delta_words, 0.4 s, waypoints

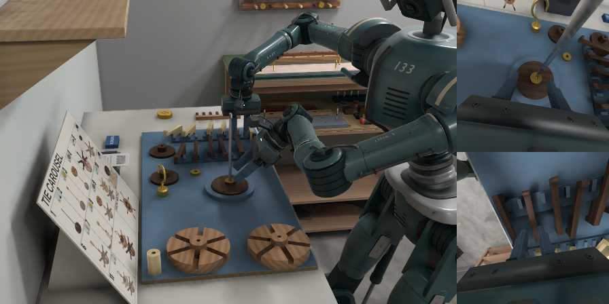R 40 687 1514, 0 100 5, -99 0 -14, 22. L 31 681 1262, -70 72 0, 0 0 100, 58. Base. Camera 756, 0 44 90, 100 -1 0

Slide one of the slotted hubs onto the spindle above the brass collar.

R right 0 L right 25 up 11 near 73 cw 25 B500500500
